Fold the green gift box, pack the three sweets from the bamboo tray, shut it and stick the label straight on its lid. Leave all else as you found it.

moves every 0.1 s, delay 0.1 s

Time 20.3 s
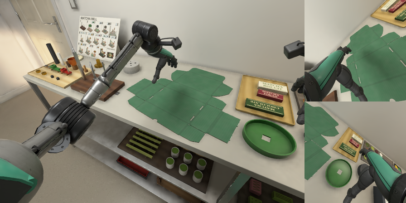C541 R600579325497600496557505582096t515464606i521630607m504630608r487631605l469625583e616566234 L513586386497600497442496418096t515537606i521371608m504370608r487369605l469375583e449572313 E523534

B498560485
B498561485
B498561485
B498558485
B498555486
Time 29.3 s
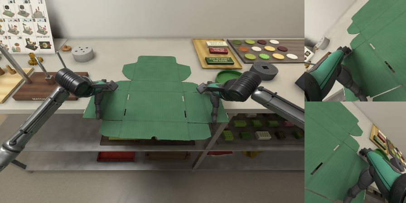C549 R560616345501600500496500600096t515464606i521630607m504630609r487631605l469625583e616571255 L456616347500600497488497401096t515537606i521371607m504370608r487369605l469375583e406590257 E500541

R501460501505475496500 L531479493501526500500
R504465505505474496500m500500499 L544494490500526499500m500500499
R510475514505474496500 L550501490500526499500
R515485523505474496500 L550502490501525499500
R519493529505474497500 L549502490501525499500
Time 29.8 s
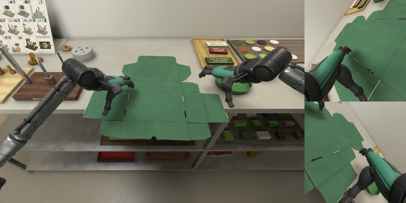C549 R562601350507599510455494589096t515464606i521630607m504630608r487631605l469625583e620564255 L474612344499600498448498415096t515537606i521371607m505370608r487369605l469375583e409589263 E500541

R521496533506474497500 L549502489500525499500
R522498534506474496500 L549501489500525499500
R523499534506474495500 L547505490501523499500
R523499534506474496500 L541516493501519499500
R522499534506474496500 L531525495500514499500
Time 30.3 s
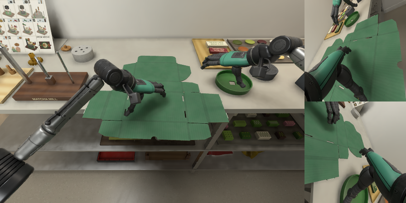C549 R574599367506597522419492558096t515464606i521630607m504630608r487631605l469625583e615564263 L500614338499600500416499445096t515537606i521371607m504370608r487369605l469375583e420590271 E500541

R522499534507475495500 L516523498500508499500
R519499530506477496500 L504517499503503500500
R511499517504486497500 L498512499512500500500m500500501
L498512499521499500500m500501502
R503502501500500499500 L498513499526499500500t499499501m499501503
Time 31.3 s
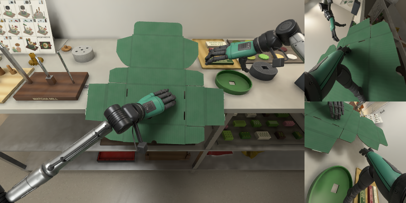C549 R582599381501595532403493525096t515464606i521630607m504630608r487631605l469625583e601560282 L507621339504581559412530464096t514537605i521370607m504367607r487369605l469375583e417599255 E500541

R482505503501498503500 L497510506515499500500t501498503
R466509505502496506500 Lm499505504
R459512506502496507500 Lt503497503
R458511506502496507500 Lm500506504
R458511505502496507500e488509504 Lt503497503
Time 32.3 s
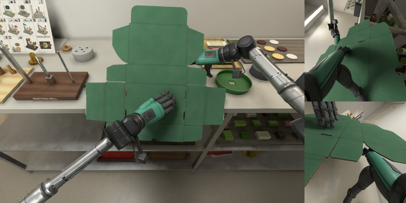C549 R547606384479591537404473511096t515464606i521630607m504630608r487631605l469625583e590569285 L507621339504570572412536470096t514537606i521370607m503367607r487369605l469375583e418603246 E500541

R501502503500500501500 L498506507471498501500t504497503m500509505
L498506506469499502500
L497507505468499503500m500509506
R500499501 L497508504467498504500t502497502m500509507
R500499501 L498510503467498504500t500497502m501510507
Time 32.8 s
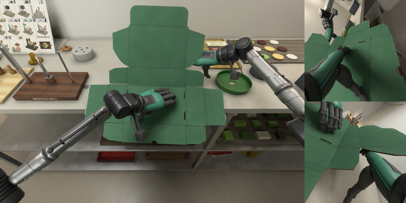C549 R547607384478590537405472511096t515464606i521630607m504630608r487631605l469625583e589569285 L507621338504596528411516458096t517536607i521370607m503368606r487369605l469375583e418594265 E500541

R500497499499499500500 L498512502470498504500m501510508
R500487489494497499500 L498513501479498504500m501510508
R500478479488495499500 Lt499496503m501510508
R500476472485495499500
R499481468484495499500 Lt499496503m501510507
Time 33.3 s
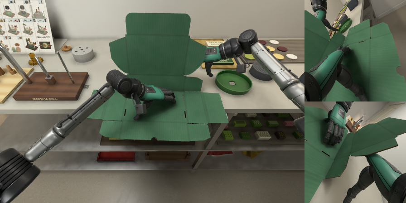C549 R546600377477594526404474509096t515464606i521630607m504630608r487631605l469625583e591567285 L507620338504600503411505454096t516537605i521370607m504369608r487369605l469375583e423591272 E500541

R499486467485496499500 Lt499496503m501511507
R499491466486496499500
R499496464490497499500
R499499466495499499500 Lm502511507
R500501479i502500500
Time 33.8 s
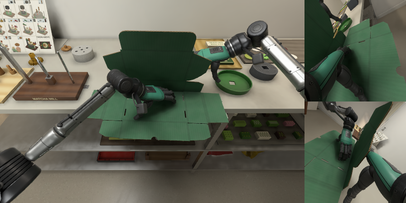C549 R546595358478598503403478509096t515464606i519629607m504630608r487631605l469625583e599567280 L507620338503600503411504454096t516537605i521370607m504369608r487369605l469375583e423591272 E500541

R500501493499499500500 Lt499496504
hold
Ri503500500 Lm502512507
R500501506
R501501522502500501500
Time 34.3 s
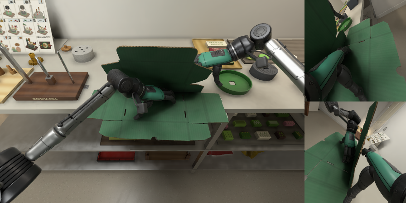C549 R545595354479598502403479509096t515464606i520629607m504630608r487631605l469625583e602568276 L507620338503600503412504453096t516537605i521370607m504369608r487369605l469375583e423591272 E500541

R501502538505501502500i502501500e481491520
R501507544510503501500e481492518 Lt499496503m502512506
R502513543515504500500
R502518540517504500500i501499500
R505522535517505500500i499499500 Lt498495504m501512506
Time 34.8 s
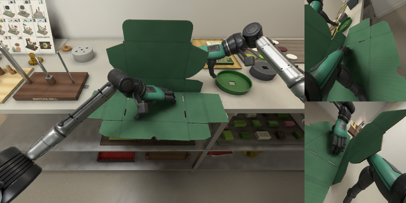C549 R546599375477595521404475509096t515464606i523630607m504630608r487631605l469625583e592566285 L507620338502600502412503453096t515537605i521370607m504369608r487369605l469375583e424591272 E500541

R514522526515507496500
R525520518512509492500
R534516511510510490500i499500500
R538512506508510490500
R541506503503507491500
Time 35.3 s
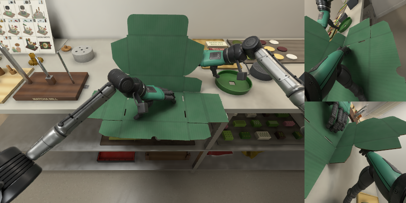C549 R558607383492591541403483518096t515464606i521630607m504630608r487631605l469625583e594569282 L507620338502600502412503453096t515537605i521370607m504369608r487369605l469375583e424591272 E500541

R543501501498502492500
R545497499495500493500
R541495494494500494500 L496510499498501502500
R527489480490502497500e519488490 L495492501498503502500
R511484465487505500500e527491480 L492475505498505502500
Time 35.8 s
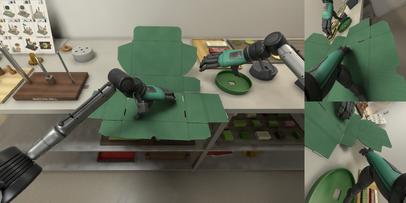C549 R580606381505593536403496522096t515464606i521630607m504630608r487631605l469625583e600565279 L507620338501600501411502454096t515537606i521370607m504370609r487369605l469375583e424590272 E500541

R501484455486508502500 L488471510499510501500t500499501
R495487452488510503500 L485479513499515500500t501503498m499493496
R489494452490513505500 L481490516499517500500m499490495
R484498453492515507500 L479493520500518500500m499491495
R482501453493516508500 L479495521500518500500
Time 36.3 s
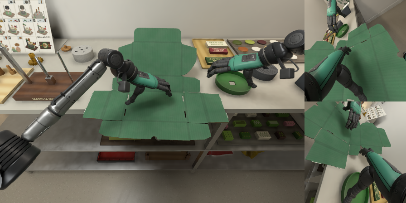C549 R577600354503599515410496543096t515464606i521630607m504630608r487631605l469625583e618562259 L498610345500600500402500479096t515536607i521370607m504372609r487369605l469375583e423582280 E500541

R482501453493516508500 L481496518500516500500m500498499
R481501453493516508500e522473461 L488498510501510500500
R482501457494514507500 L496499503
R489501473496508505500
L500500500
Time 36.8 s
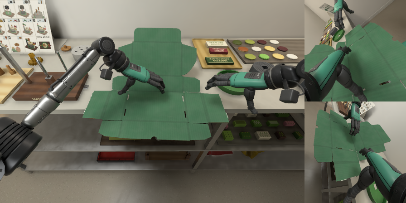C549 R569600333494600506423492564096t515464606i521630607m504630608r487631605l469625583e628552243 L493609350500600500400500494096t515536607i521370607m504370608r487369605l469375583e425578284 E500541

hold
R500500501500500500500
hold
hold
hold
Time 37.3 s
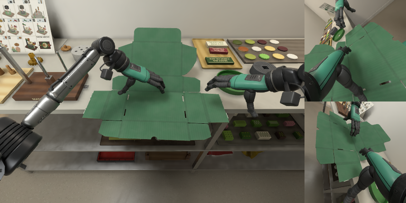C549 R568600332493600506424491565096t515464606i521630607m504630608r487631605l469625583e628550241 L493609350500600500400500494096t515536607i521370607m504370608r487369605l469375583e425578283 E500541

hold
R500501501
hold
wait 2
Lt500500501i500501502
Lt501495506i501507508m500504504r500512506l500502503
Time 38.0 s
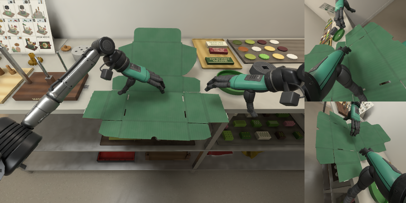C549 R568601332493600506424491565096t515464606i521630607m504630608r487631605l469625583e628551241 L493609350500600500400500494096t515536607i521370607m504370608r487369605l469375583e425578283 E500541

Lt501487511i502515513m501511509r500550509l502524519
Lt500481513i503517513m502517513r501582485l506565517
Lt502483510i502515509m502518512r502572460l509580485
Lt503488506i501511505m501513508r501538455l507557457
Lt501494503m500508504
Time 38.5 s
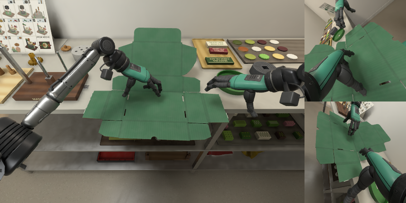C549 R568601332493600506424491565096t515464606i521630607m504630608r487631605l469625583e628551241 L493609350500600500400500494096t515518620i524388621m506386621r489450593l475440600e425578283 E500541

Lt498498501i500503501
hold
Lr501500499l501500498
Rt500501501i500498502m500499501
Rt500507507i501493508m500495505r500483508l501496505 Lr500500499
Rt501514512i502486512m501487511r500441507l503468521
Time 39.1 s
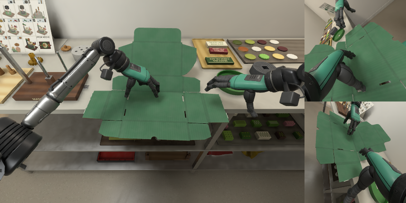C549 R568601332493600506424491565096t515464607i521629608m504630608r487630605l469625584e628551241 L493609350500600500400500494096t515513623i524394624m506394625r490460567l479461560e425578283 E500541

Rt499520514i502480514m502484513r502417478l507429512
Rt500517510i502486509m502483512r502433459l508422479
Rt500511505i501489505m501487507r503470457l506450458
Rl503484465
Rm500497501l500499486
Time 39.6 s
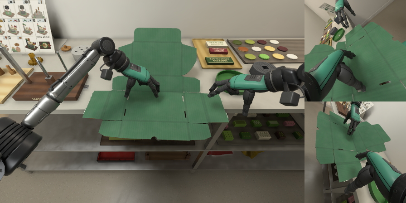C549 R568601332493600506424491565096t515487623i524606624m506608625r490541571l478539569e628551241 L493609350500600500400500494096t515513623i524394624m506394625r490460566l479461560e425578283 E500541

Rl501500498
Rr500500499l501500498
hold
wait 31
R498500499500501500500t500503501i500502499
R486503496500506500500t500511502i500497500m500494500
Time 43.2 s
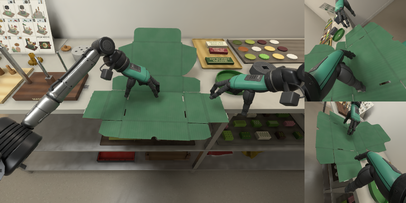C549 R568601332493600506424491565096t515488623i523601626m506606625r490540566l479539560e628551241 L493609350500600500400500494096t515513623i524394624m506394625r490460566l479461560e425578283 E500541

R473505492501511500500t500516501i500491499m500488500
R465506490501513501500m500488500
R464505490501514501500t500510499m500488500 L500500500
R465505490501514501500i501494499m500488500 L500505501
R465505491501514501500t500507500m500489500 L500509502
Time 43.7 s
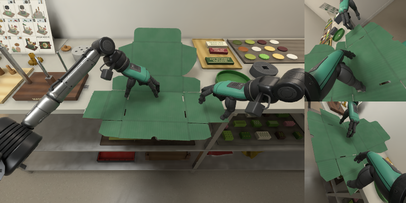C549 R553603328494599508439490579070t515506624i523592625m506591625r490540566l479539560e628553242 L493609350500600500400500494096t515513623i524394624m506394625r490460566l479461560e425578283 E500541

R465506491501514501500i500493500m500495500 L500512502
R465506491501514501500t500503500i500498500m501500500 L500512502
R466505490502514501500t500508500i499496501m500498500r500500499l500501498 L500515501
R466505488502514500500t500501500i500497500m500498500r500499500l500500499 L500516500
R467506485504513501500t500504500i500496500m500497500r500500499l500500499 L500514500
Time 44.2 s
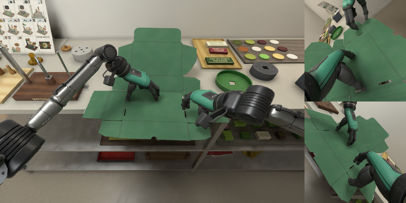C549 R535606323495599512461487591054t515514624i523583626m506583625r490540566l479539559e621567249 L493615351501600501400501494096t515513623i524394624m506394625r490460566l479461560e426580283 E500541

R468506482507512502500t500497500i500499500m500499500r500500501l500500501 L499516500
R470506480509510502500 L500518500t500499500
R471506479510510502500m500501500 L499521500498500503500
R471506480510510502500 Lm500498502
R472507481510509502500 L498521499t500496501
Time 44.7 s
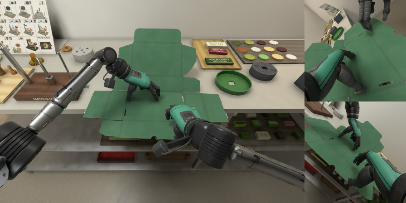C548 R519609314495596527481472594054t515512624i523582626m506582625r490540566l479539560e608585252 L493616353503600502400503494096t515515622i524394624m507395624r490460566l479461560e426581283 E500541

R484511488511506502500e486517492 Lt500495502m499497503
R497515496512503502500e503504488
R504517500513501501500 Lt501494502m499497503
R504516502512499501500 Lm499496502
R504512508509499501500 Lt501494502m499496502
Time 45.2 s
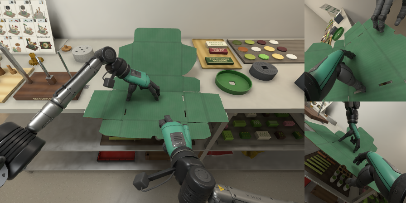C548 R513615309494588548489452587055t515512624i523582626m506582625r490540567l479539560e602593247 L493616353503600503400503494096t515514622i524394624m507395625r490460566l479461560e426581283 E500541

R503507514505500501500
R503502517 Lt501494502m499495502
R502498518 Lt501494502
R501492515 Lm498495501
R501486512498500500500 Lt501494502
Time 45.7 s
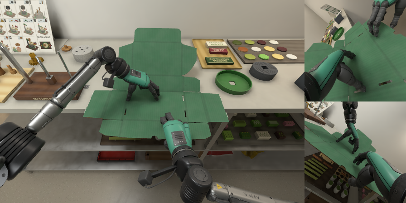C548 R515615315493584553489446584055t515512624i523582626m506582625r490540567l479539560e604592246 L493616353504600503400504494096t515513623i524394624m507395626r490460566l479461560e426581283 E500541

R502479512493500499500
R503473516488500499500e496493523 Lm498495501
R504473522485500498500t499504500e493490530 Lt501494502
R504475527483499498500t498507500 Lt501494502
R505481532484499498500t498508500 Lm499495500
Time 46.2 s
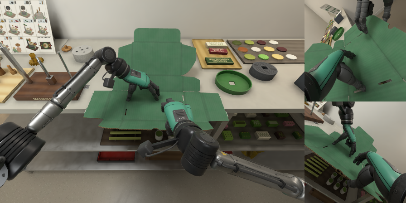C548 R516605321495592538488461592060t516506624i523582626m506582625r490540567l479539560e602590255 L493616353503600503400503494096t515512623i524394624m505394626r490460566l479461560e426581283 E500541

R505486535487500498500t498509500 Lm500495500
R506493536489500498500t498509500
R507499537491500499500t498510500
R508507537492500499500t497510500 Lm501496500
R508512534494500499500t496510500
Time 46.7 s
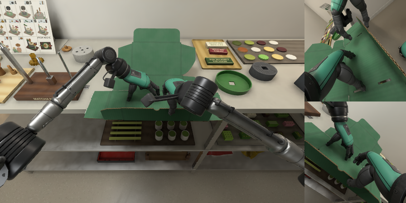C548 R518601336497598518487482597057t517509624i523582626m506582625r490540567l479539560e596586268 L493616353503600503400503493096t515511623i524394624m505393625r490460566l479461560e427581283 E500541

R506511523t496509500 Lm502496501
R503506511499500500500t495508499 Lt501496501
R502503505 Lm502497501
Lm502497501
hold
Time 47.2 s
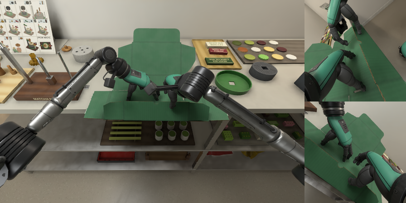C548 R519603342498599514487486598053t515514624i523582626m506582625r490540567l479539560e594585270 L493616353502600503400503493096t515512623i524394624m505393625r490460566l479461560e426581283 E500541

Lm503497501
Rt497504500e497505498
Re489515492
Re481523488
Rt497504499e477525485
Re476523485 Lt500495501
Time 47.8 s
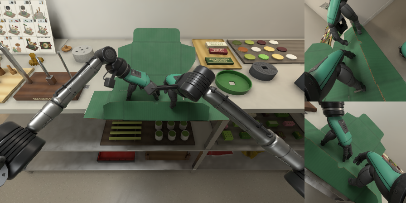C548 R519603342498599514487486598054t514513625i523582626m506582625r490540567l479539560e587593266 L493616353502600503400503493096t516513623i524394624m506393625r490460566l479461560e426581283 E500541

R502503504t498503499 Lm503497502
hold
Lt500494501
Rt498503500 Lt499495501
hold
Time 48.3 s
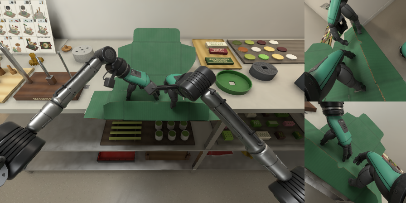C548 R519603342498599514487486598054t514513624i523582626m506582625r490540567l479539560e584596264 L493616353503600503400503493096t516512623i524394624m506392626r490460566l479461560e426581283 E500541

Rt499502500
R501502502 Lm503499501
R500498494501500500500t499502500
R498494485503500500500
R496494479505500501500
R499495477505498501500t500502501
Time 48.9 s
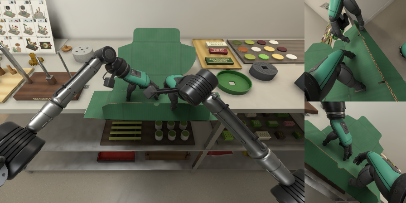C548 R518600336498598518487481597054t513513624i523582626m506582625r490540567l479539560e585597261 L493616353503600503400503493096t516512623i524394624m507393626r490460566l479461560e426581283 E500541

R513489480500488500500
R529482482495478498500t502501501 Lt498496500m502500500
R536483483494472498500
R535489483496470500500t501499500 Lm502500501
R533495483498469501500t501498499e542477468 Lt498495501
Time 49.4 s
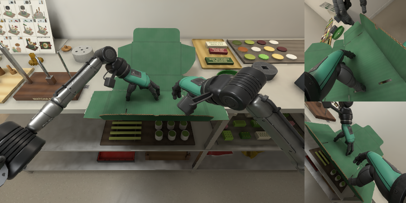C548 R530593325493599513452485587053t515514625i523582626m506582625r490540567l479539560e604590251 L493616353502600502400502493096t516513622i524394624m506393624r490460566l479461560e426581283 E500541

R532499483500469501500e536477466 Lm502500502
R532501483500469501500e530477468
R532502484500469501500e522479474 Lt498494501m502500502
R531503485500469501500e514486481
R529506486501470501500
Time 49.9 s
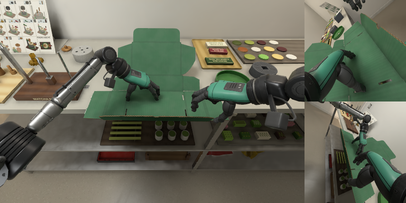C548 R546593315486599508414484548055t515512624i523582626m506582625r490540567l479539560e617580236 L493616353502600502400502493096t515513622i524394624m506393625r490460566l479461560e426581283 E500541

R526514487507474498500
R524523489514480494500
R520532491520484491500 Lm502501502
R516534494522487490500 Lm502501503
R510524497515493493500 Lt497495501
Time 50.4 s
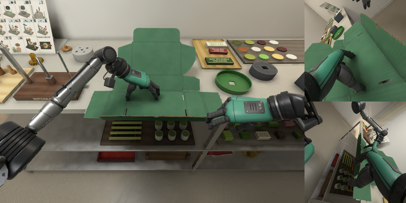C548 R558605309491595531401488511055t515512624i523582626m506582625r490540567l479539560e616581221 L493616353502600502400502493096t515513622i524394624m506393625r490460566l479461560e426581283 E500541

hold
R502502503
Lm503501502
hold
hold
Lt497494501
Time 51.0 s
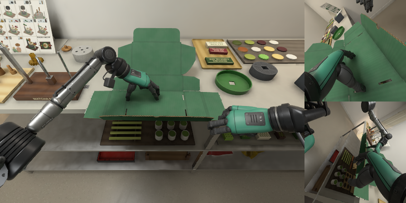C548 R559607308493593535401490508055t515512624i523582626m506582625r490540567l479539560e616582218 L493616353503600503400503492096t515513622i524394624m506393626r490460566l479461560e426581283 E500541

hold
R500502504
R500503505
R500502505 Lm502502501
hold
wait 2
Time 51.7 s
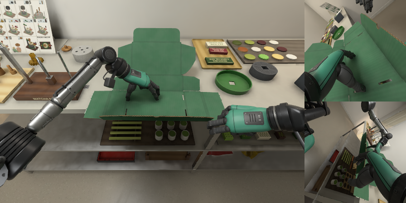C548 R559607309493593535401490508055t515512624i523582626m506582625r490540567l479539560e616582219 L493616353502600502400503492096t515513622i524394624m506393625r490460566l479461560e426581283 E500541

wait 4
R499507508507499497500
R498511513514499494500
R498513514517500493500
R499512515516500494500
R502510520513500495500
